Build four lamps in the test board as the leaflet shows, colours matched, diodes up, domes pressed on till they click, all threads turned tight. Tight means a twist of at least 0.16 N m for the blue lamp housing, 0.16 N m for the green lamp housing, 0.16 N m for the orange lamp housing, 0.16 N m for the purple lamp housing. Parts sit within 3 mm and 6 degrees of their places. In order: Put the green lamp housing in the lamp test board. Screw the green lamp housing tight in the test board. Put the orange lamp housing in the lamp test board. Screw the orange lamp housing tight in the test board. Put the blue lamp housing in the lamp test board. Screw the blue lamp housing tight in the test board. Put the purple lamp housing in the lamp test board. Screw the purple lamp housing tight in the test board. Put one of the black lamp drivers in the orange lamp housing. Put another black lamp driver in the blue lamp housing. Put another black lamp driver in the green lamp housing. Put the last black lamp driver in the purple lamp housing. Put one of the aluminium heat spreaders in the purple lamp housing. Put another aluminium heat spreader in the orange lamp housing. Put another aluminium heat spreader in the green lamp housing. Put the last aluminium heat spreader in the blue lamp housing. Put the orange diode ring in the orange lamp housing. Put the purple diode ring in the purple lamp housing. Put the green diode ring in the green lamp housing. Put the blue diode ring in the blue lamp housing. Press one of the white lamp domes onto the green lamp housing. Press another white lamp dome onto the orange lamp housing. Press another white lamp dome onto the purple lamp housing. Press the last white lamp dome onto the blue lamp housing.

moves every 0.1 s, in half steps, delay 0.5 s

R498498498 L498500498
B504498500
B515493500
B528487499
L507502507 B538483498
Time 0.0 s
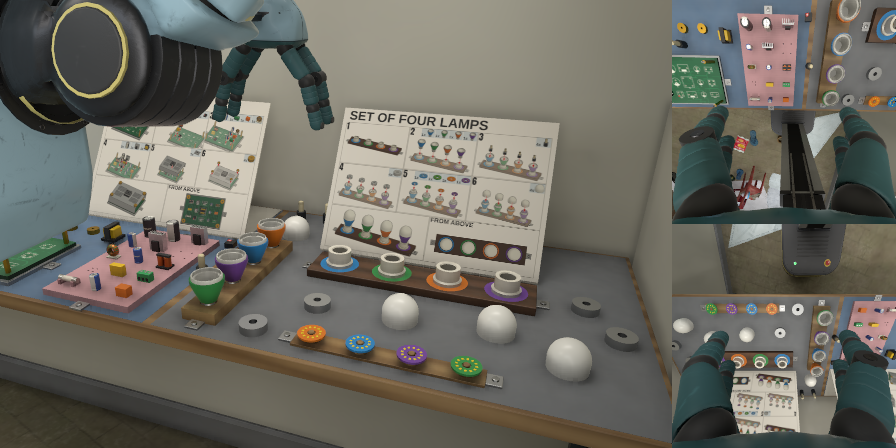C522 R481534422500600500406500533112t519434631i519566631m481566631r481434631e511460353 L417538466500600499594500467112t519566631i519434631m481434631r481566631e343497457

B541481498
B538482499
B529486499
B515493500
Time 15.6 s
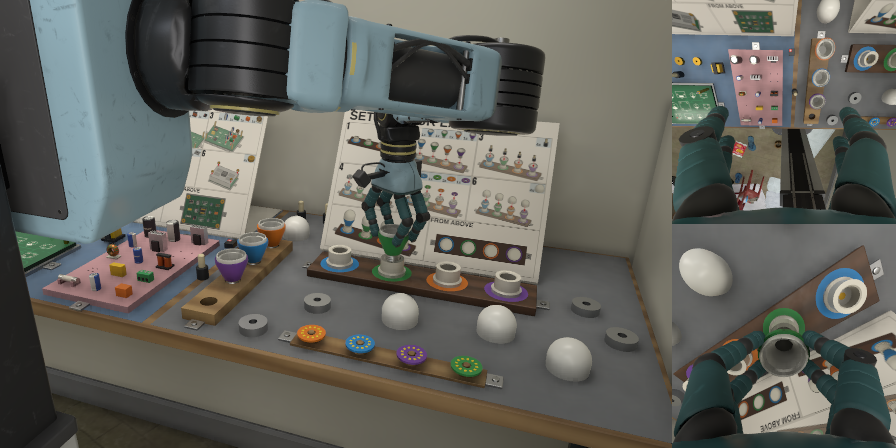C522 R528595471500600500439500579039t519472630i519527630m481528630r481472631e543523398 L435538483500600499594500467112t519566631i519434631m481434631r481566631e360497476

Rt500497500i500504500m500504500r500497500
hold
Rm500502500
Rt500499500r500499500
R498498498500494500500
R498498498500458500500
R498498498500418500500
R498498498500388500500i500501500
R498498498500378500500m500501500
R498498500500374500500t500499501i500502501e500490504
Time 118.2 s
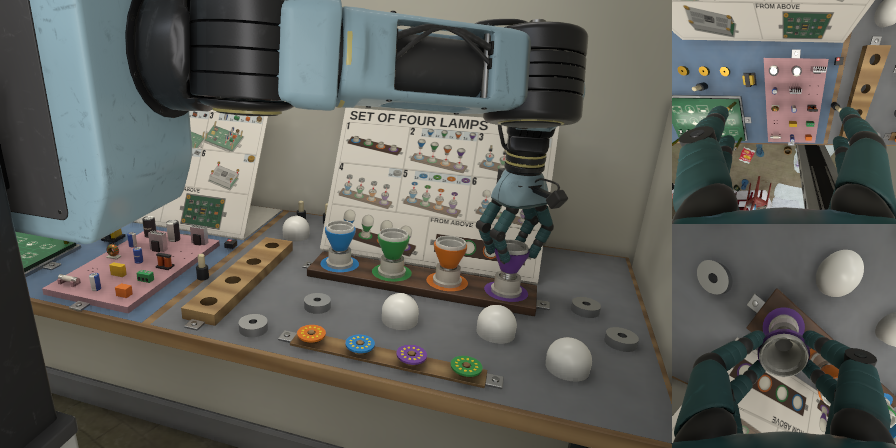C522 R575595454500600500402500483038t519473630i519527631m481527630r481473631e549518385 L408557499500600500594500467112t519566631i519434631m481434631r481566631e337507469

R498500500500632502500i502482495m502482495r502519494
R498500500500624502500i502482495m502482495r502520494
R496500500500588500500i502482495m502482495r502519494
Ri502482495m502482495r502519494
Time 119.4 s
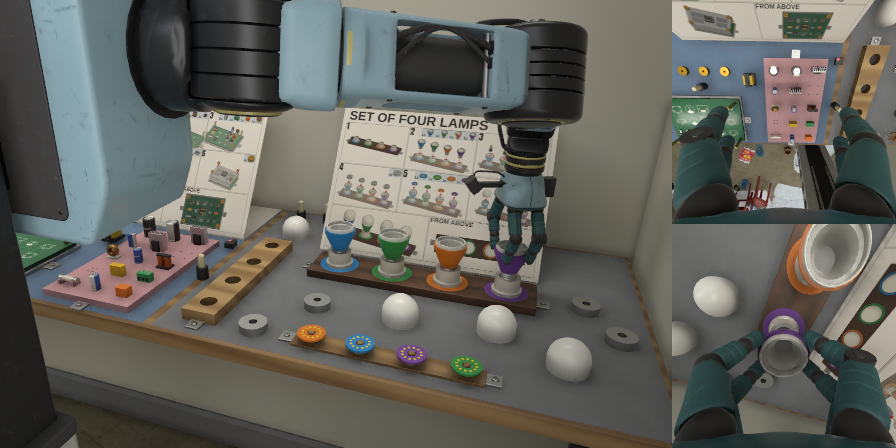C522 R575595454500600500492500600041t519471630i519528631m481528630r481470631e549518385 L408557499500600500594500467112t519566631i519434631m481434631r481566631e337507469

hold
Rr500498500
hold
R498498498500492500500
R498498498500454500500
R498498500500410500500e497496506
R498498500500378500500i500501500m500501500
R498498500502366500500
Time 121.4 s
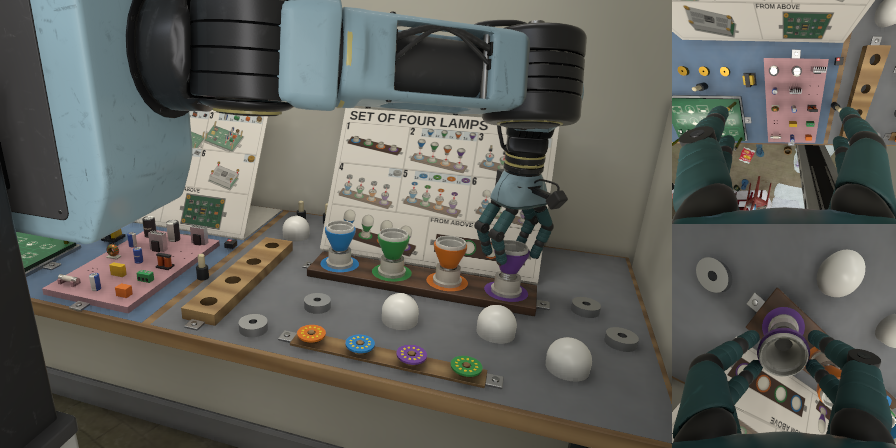C522 R575595454499600500417499444050t519467631i519533631m481533631r481467631e548518386 L408557499500600500594500467112t519566631i519434631m481434631r481566631e337508469

R498498498502362500500
R498500498502362500500e500496504
R498500498502364500500
R498498498500364500500
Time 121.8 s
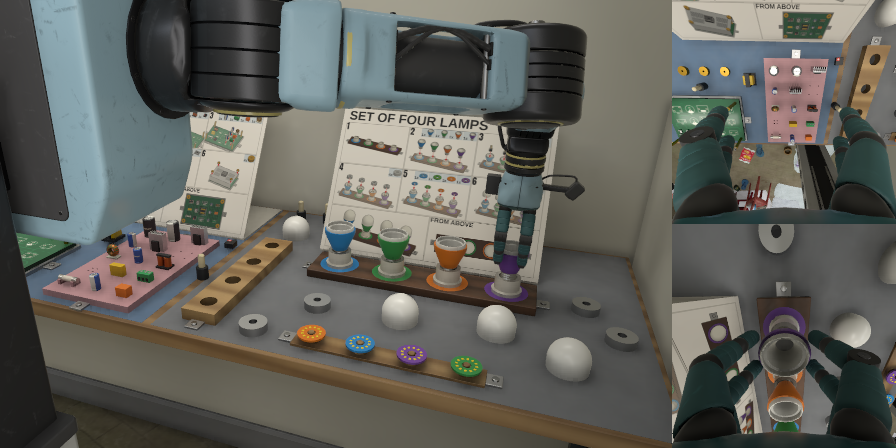C522 R575595454500600500485500401050t519467631i519533631m481533631r481467631e549518385 L408557499500600500594500467112t519566631i519434631m481434631r481566631e337508469

R498498498500362500500
R498498498502370500500
R498498498502408500500
hold
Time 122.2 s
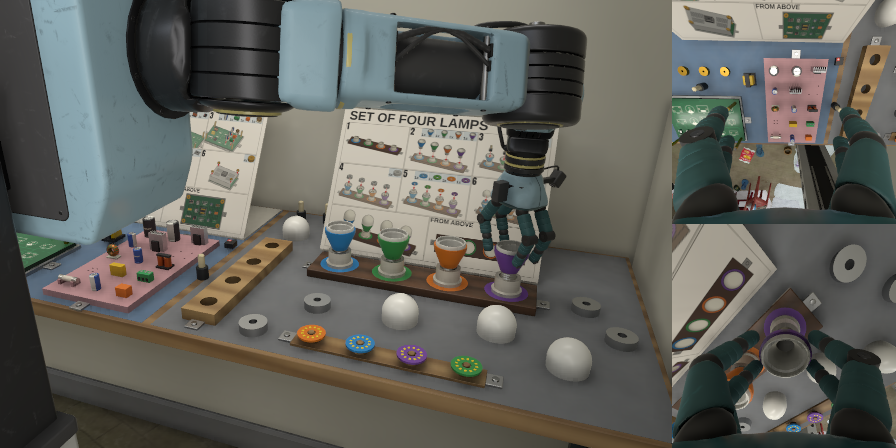C522 R575595454499600500563500423050t519467631i519533631m481533631r481467631e549518385 L408557499500600500594500467112t519566631i519434631m481434631r481566631e337507469

R498498498500484500500
Rt500505500i500495500m500495500r500505501
hold
Rt500505500i500494500m500495500
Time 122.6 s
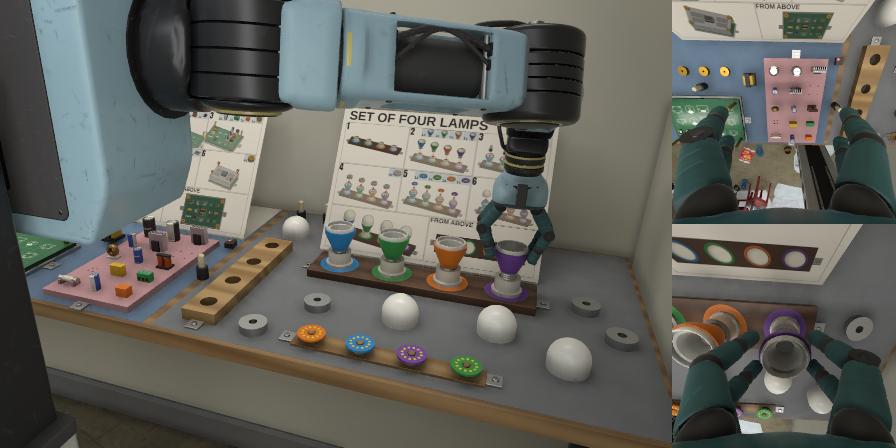C522 R575595454499600500599501487050t519467631i519533631m481533631r481467631e549518385 L408557499500600500594500467112t519566631i519434631m481434631r481566631e337508469

Rt500505500i500495500m500498500r500505500
Rt500503499i500494499m500494499r500506499
Rt500508497i500487496m500486496r500513496
R498498500500508498500t500509497i500484495m500483495r500516495
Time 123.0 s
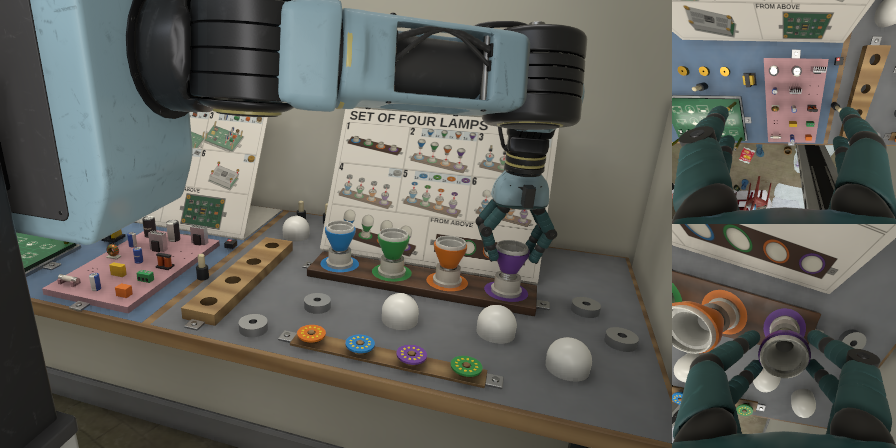C522 R575595454499600500600501494044t519470631i519530631m481530631r481470631e549518385 L408557499500600500594500467112t519566631i519434631m481434631r481566631e337508469

R498498500500542500500m500484496r500515496
R496496500500582500500
R496496500500612500500
R496496500500624500500t499509498i500483495m500483495r500517495
R496496500500626500500t499510497i500481494m500481494r500519494e499494506
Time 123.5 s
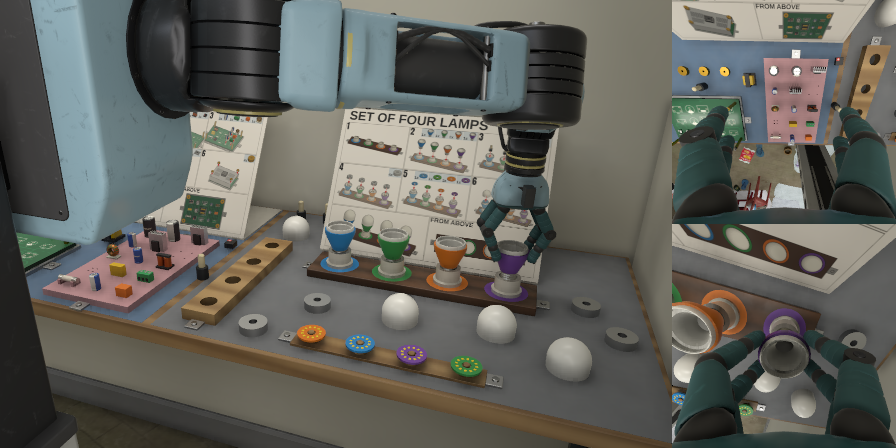C522 R575595454499600500600501493037t519474630i519527631m481528631r481472631e549518385 L408557499500600500594500467112t519566631i519434631m481434631r481566631e337508469

R496496500500626500500t500512497i500479494m500479494r500521494
R496496500498626500500
R496496500498626500500t500511497
R496496500500626500500i500479493
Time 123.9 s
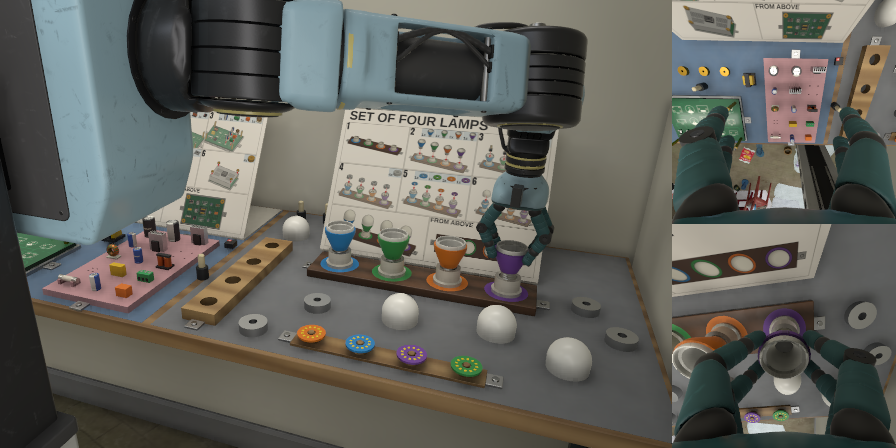C522 R575595454499600500580501440037t519474630i519527631m481528631r481473631e549519385 L408557499500600500594500467112t519566631i519434631m481434631r481566631e337508469

R496496500500628498500
R496496500500628500500
R496496500498626500500
R496496500500626500500
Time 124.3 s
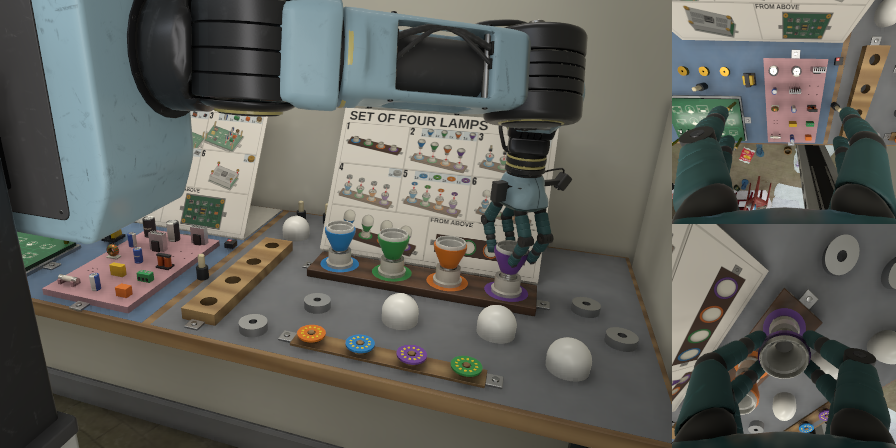C522 R575596454499600500517500401036t519475630i519527631m481527631r481473631e548518386 L408557499500600500594500467112t519566631i519434631m481434631r481566631e337507469

R496496502500626500500
R496496502500626500500e499494508
R496496502500626500500
R496496502500626500500
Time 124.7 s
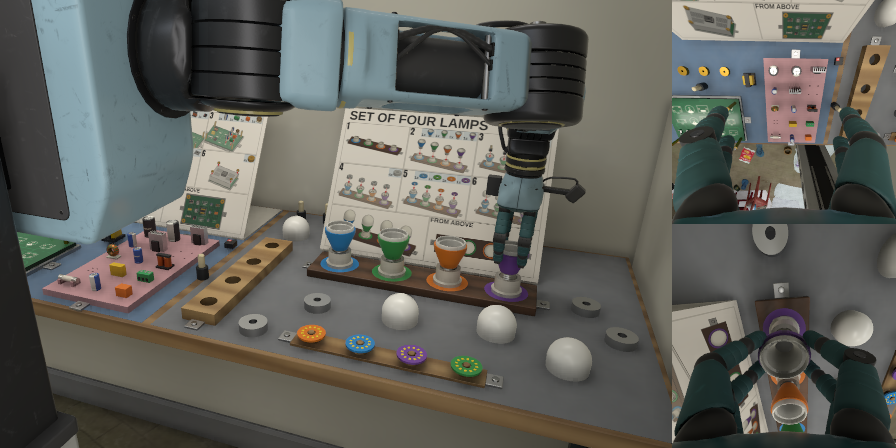C522 R575596454499600500443500418036t519475630i519527631m481527631r481473631e549518385 L408557499500600500594500467112t519566631i519434631m481434631r481566631e337507469

R496496502500626500500
R496496502500626502500
R496496502500628502500
R498496502500628502500
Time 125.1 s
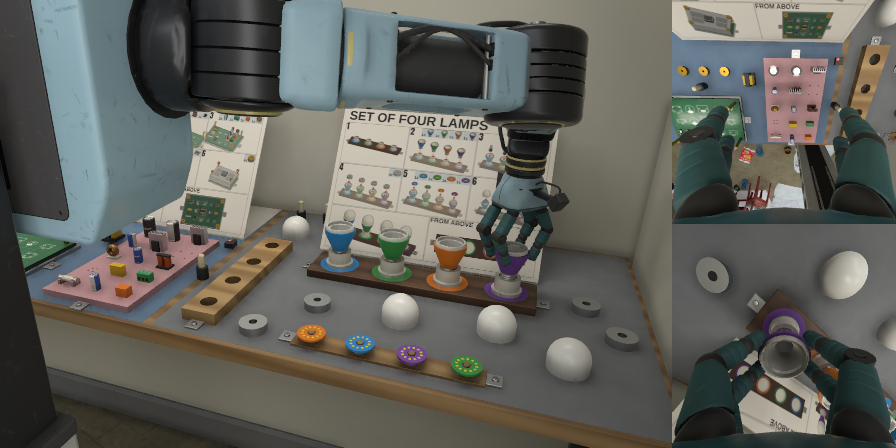C522 R575596454500600500402500479036t519475630i519527631m481527631r481473631e549518385 L408557499500600500594500467112t519566631i519434631m481434631r481566631e337508469

R498496502500626500500
R498496502500626500500
R498496502500620500500t500508498i500484496m500484496r500516496
R498496502500584500500t500503500i500495499m500495499r500506499
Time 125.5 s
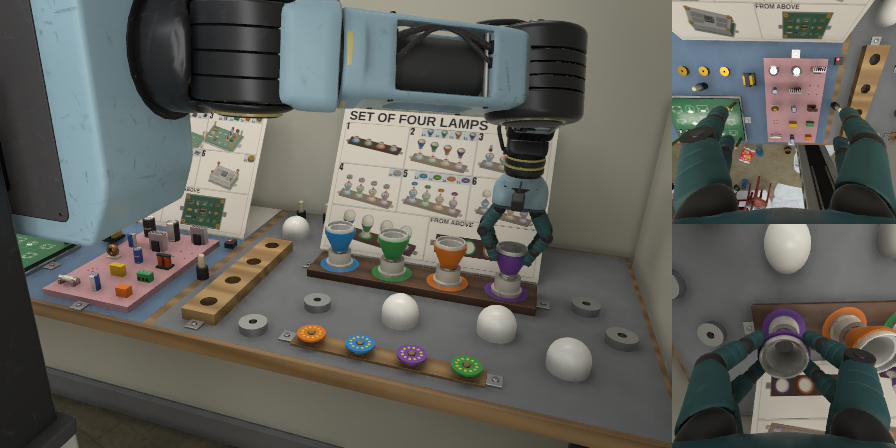C522 R575596454500600500415500552036t519474630i519527631m481527631r481473631e549518385 L408557499500600500594500467112t519566631i519434631m481434631r481566631e337508469

R498496502502544500500t500499500i500501500m500501500r500499500e499494506
R498496500t500497500i500504500m500504500r500497500
Rt500496500i500505500m500505500r500496500
hold
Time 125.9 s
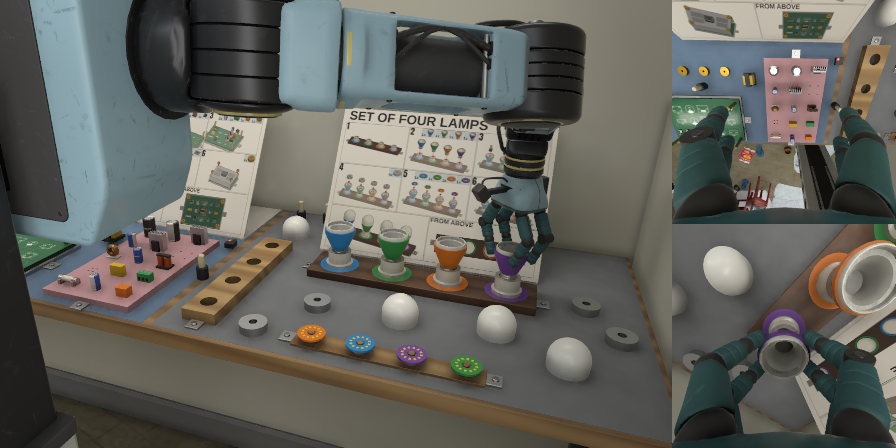C522 R575596454500600500474500597036t519474630i519527631m481527631r481473631e548518386 L408557499500600500594500467112t519566631i519434631m481434631r481566631e337508469

hold
hold
Rt500499500i500501500
Rt499498500
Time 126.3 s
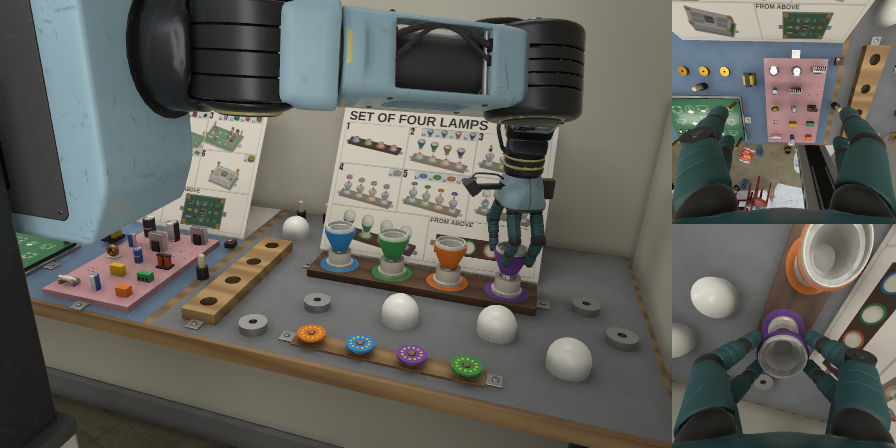C522 R575596454500600500493500600043t519470630i519530631m481530631r481469631e549517386 L408557499500600500594500467112t519566631i519434631m481434631r481566631e337507469

Ri500501500m500501500
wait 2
R498498498500458500500
R498498498500416500500
R498498498500384500500
R498498500500376500500
R498498500500374500500
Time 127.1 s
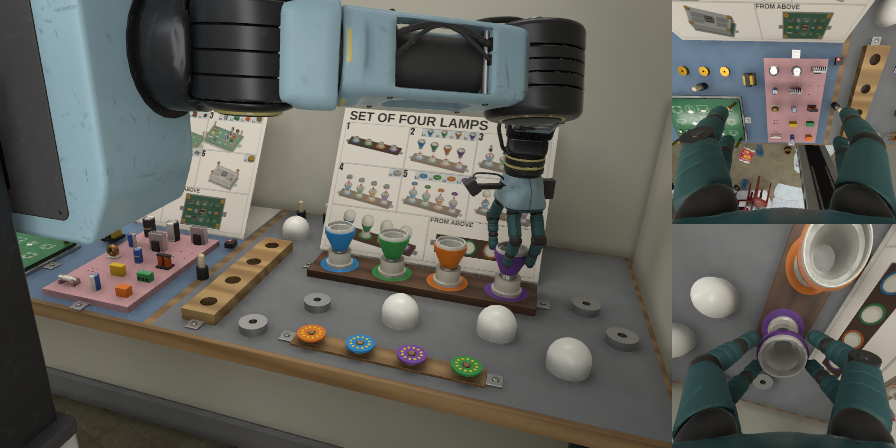C522 R575596454500600501493499600049t518467631i519532631m481533631r481468631e549517385 L408557499500600500594500467112t519566631i519434631m481434631r481566631e337507469

R496498500500374500500
R496498498500374500500
R498498498502374500500
R498498498502374500500
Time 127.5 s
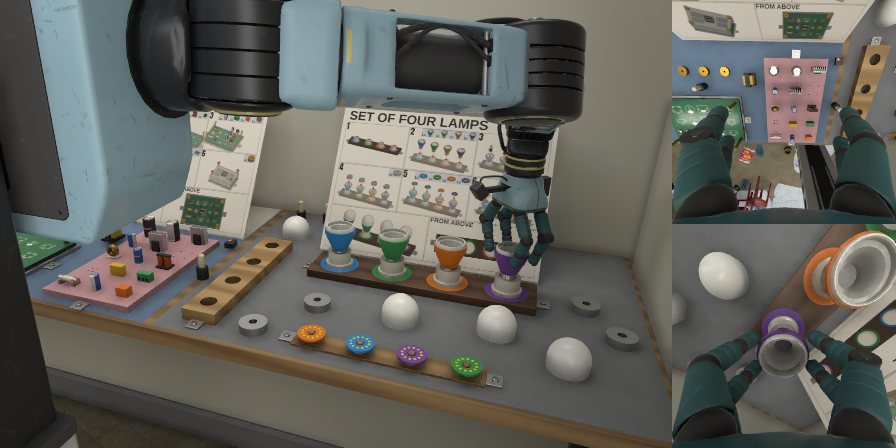C522 R575596454500600500447499585049t518467631i519533631m481533631r481467631e549518386 L408557499500600500594500467112t519566631i519434631m481434631r481566631e337507469

R498498498502374498500e501496508
R498498500500374498500
R498498500500374498500
R498498500500374500500
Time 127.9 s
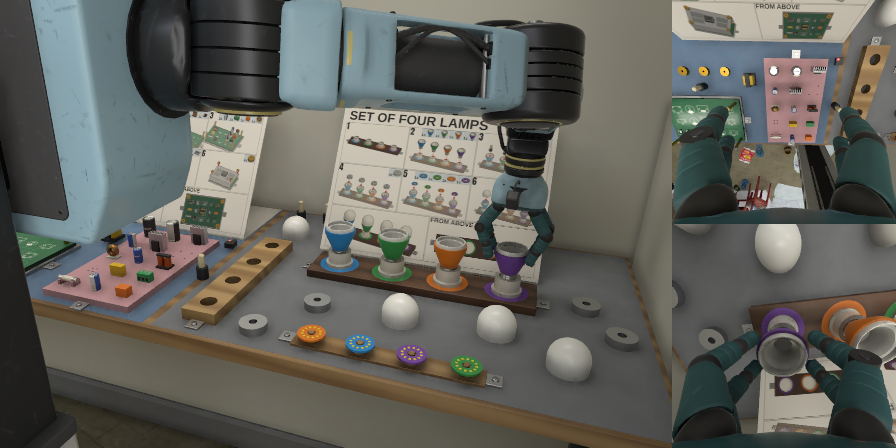C522 R574596454499600500401499516049t518467631i519533631m481533631r481467631e548518386 L408557499500600500594500467112t519566631i519434631m481434631r481566631e337507469

R498498498502374500500
R498498498502374500500
R498498496502374500500
R498498498500374500500
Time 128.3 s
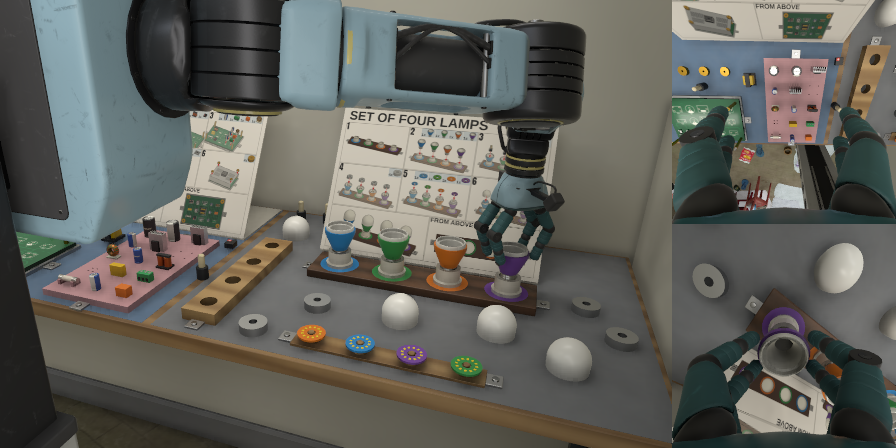C522 R575596454500600500413500451049t518467631i519533631m481533631r481467631e548518386 L408557499500600500594500467112t519566631i519434631m481434631r481566631e337507469

R498498498500374500500
R498498500502374498500
R498498498502374498500
R498498498502374500500e500496504
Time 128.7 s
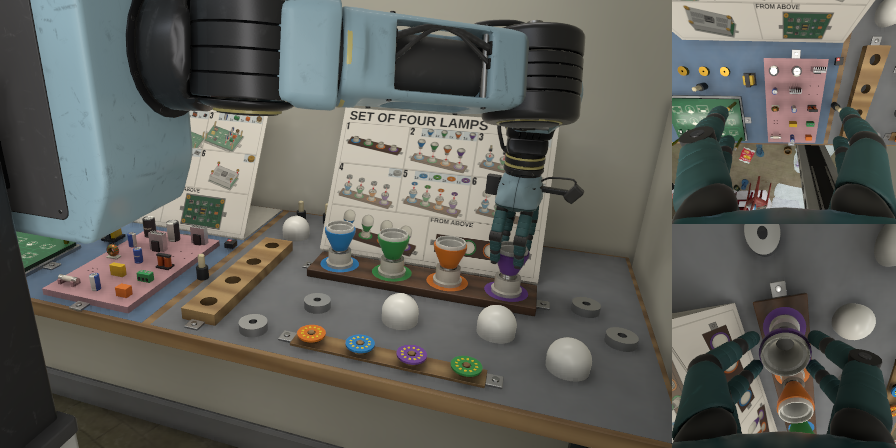C522 R575596455499600500470500405049t518467631i519533631m481533631r481467631e548518386 L408557499500600500594500467112t519566631i519434631m481434631r481566631e337507469

R498498498500374500500
R498498498500374500500
R498498498500380500500
R498498498500416500500
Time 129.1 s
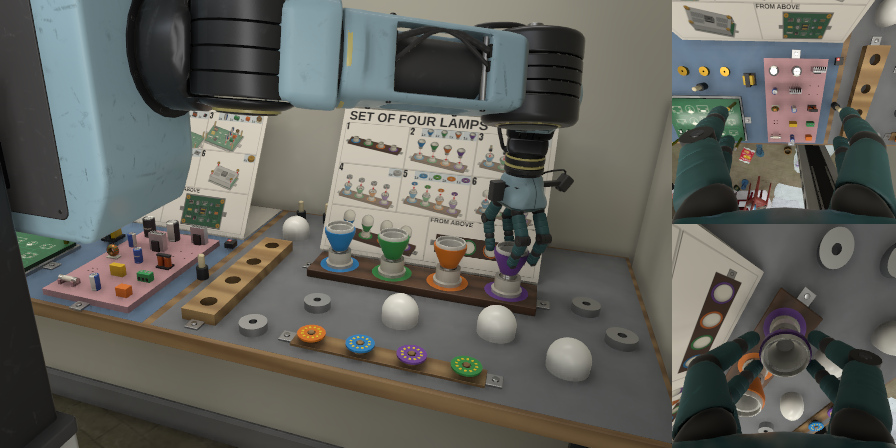C522 R575596455500600500553500415049t518467631i519533631m481533631r481467631e548519385 L408557499500600500594500467112t519566631i519434631m481434631r481566631e337507469

R498498498500456500500
hold
Rt500505500i500495500m500495500r500505500
hold
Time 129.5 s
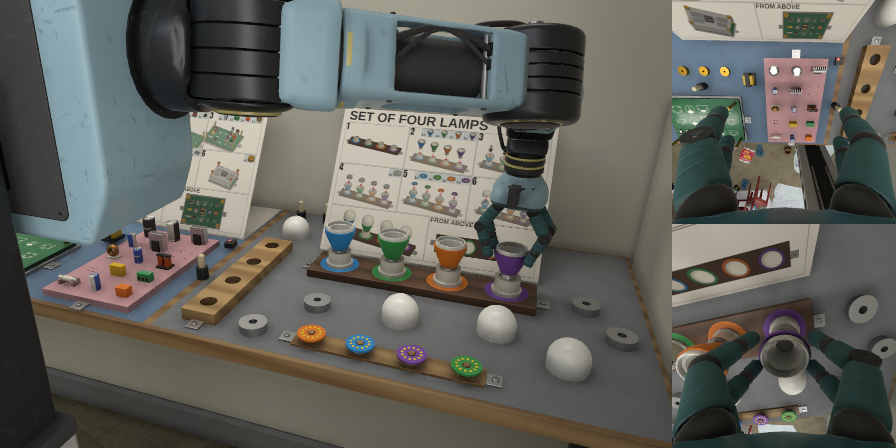C522 R575596454500600500594500466049t518467631i519533631m481533631r481467631e548518386 L408557499500600500594500467112t519566631i519434631m481434631r481566631e337508469

Rr500505500
Rt500504500i500495500m500495500r500505500
Rt500502500i500495499m500495499r500505499
Rt500507498i500487497m500487497r500514496
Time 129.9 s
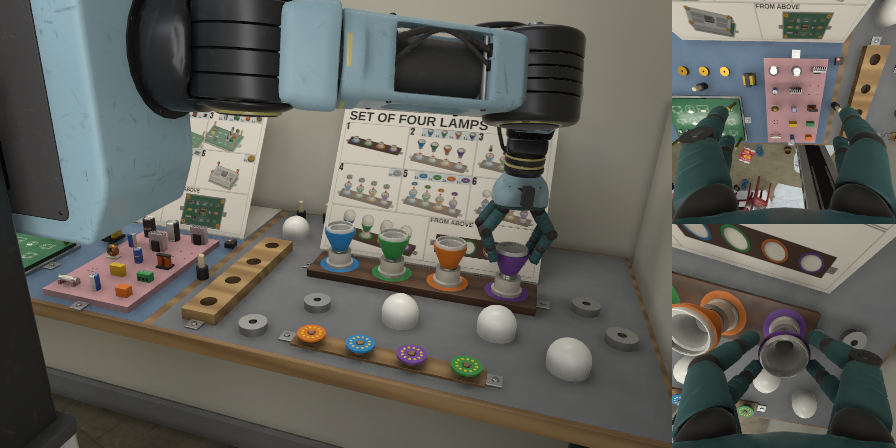C522 R575596454500600500600500493048t518468631i519532631m481532631r481468631e548518386 L408557499500600500594500467112t519566631i519434631m481434631r481566631e337508469

Rt500512497i500480494m500479494r500521494
Rt500513497i500479494m500478494r500522494
R498498500502508500500t500512497r500521494
R498498500500542500500t500507499i500487497m500486497r500514497
R498498500500582500500
R496498500500612500500
R496498500500624500500t500509498i500485496m500484496r500517495
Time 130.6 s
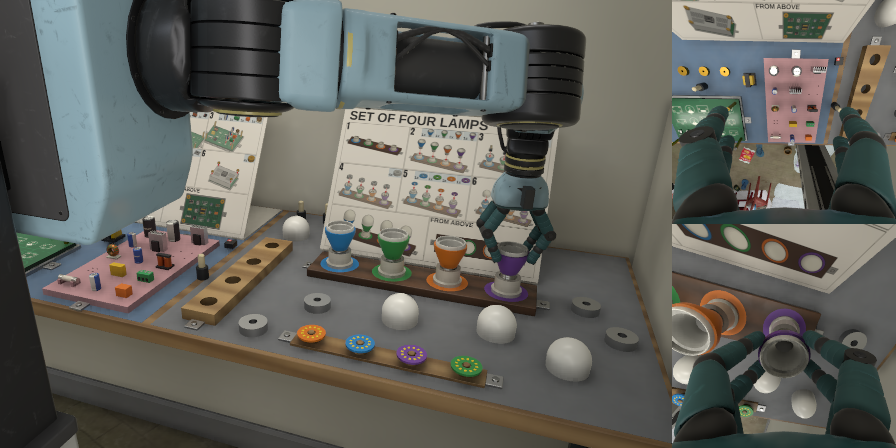C522 R575596454500600500600500493037t518474630i519526631m481528631r481473631e548518386 L408557499500600500594500467112t519566631i519434631m481434631r481566631e337508469

R496498498500626500500t500510497i500482495m500481495r500519494
R496498498500626500500t500512497i500480494m500479494r500520494e500494504
R496498500500626500500
R496498500498626500500t500511497
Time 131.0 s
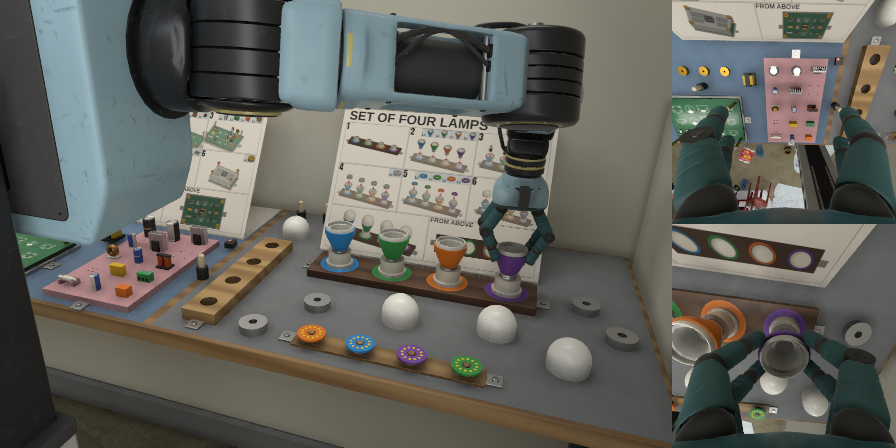C522 R575596454499600500590501456037t519474631i519527631m481528631r481473631e548519386 L408557499500600500594500467112t519566631i519434631m481434631r481566631e337508469

R496498500498626500500
R496498500500626500500
R496498500500626500500
R496498500500626500500
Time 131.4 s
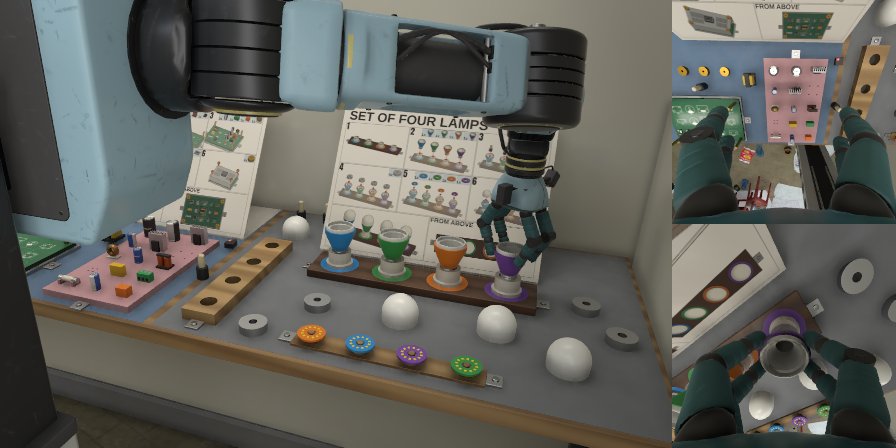C522 R575596454499600500543501410036t519474630i519527631m481528631r481474631e549518385 L408557499500600500594500467112t519566631i519434631m481434631r481566631e337507469

R496498500500626500500
R496498500500628500500
R496498502500628500500
R496498502498626500500e497496508
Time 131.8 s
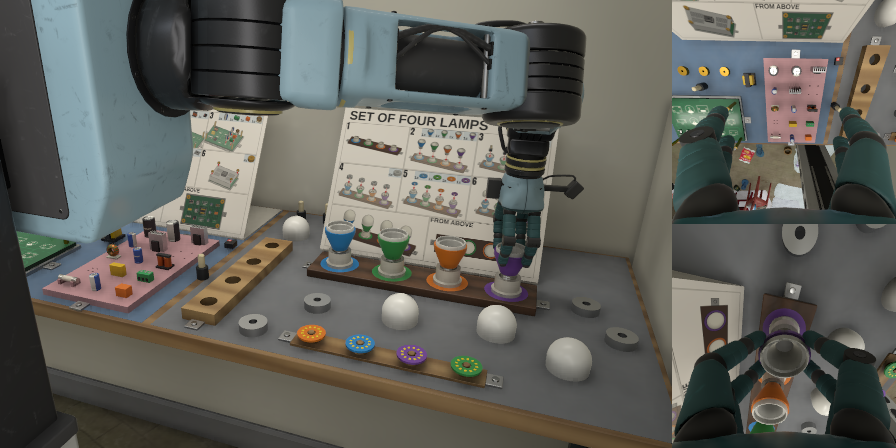C522 R575596454500600500469500405036t519474630i519527631m481528631r481474631e548518385 L408557499500600500594500467112t519566631i519434631m481434631r481566631e337507469

R496498502498626500500
R496498502500626500500
R496498502500626500500
R496498502500626500500
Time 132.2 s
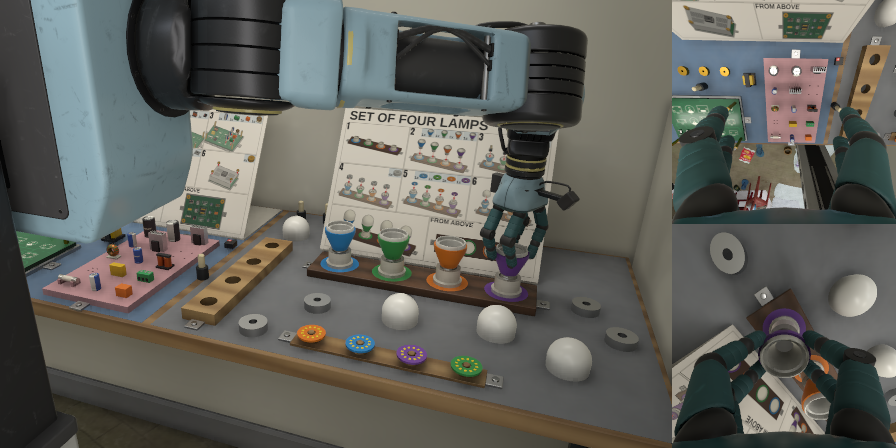C522 R575596454500600501412500453036t519474630i519527631m481528631r481474631e548518385 L408557499500600500594500467112t519566631i519434631m481434631r481566631e337507469

R496498502500626502500
R498498502500626500500
R498498502500626500500e497492506
R498498502500620500500t499509498i500485496m500485496r500516496
